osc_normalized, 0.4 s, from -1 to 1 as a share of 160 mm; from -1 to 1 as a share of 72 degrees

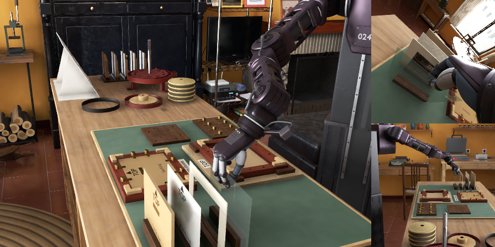R 665 -207 143, 0 0 -100, 77 -64 0, 0, tips 12 35 104, 19 45 105, 4 45 105, -9 35 48, -18 35 43. Base. Camera 1389 79 568, -82 -45 -35, -49 87 2

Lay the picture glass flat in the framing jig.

[-0.001, -0.001, 0.049, 0.000, 0.000, 0.000, 1.00, 0.000, 0.000, 0.000, 0.000, 0.000, 0.000, 0.000, 0.000, 0.000, 0.000, 0.000, 0.000, 0.000, 0.000, 0.000, 0.000, 0.000, 0.000]
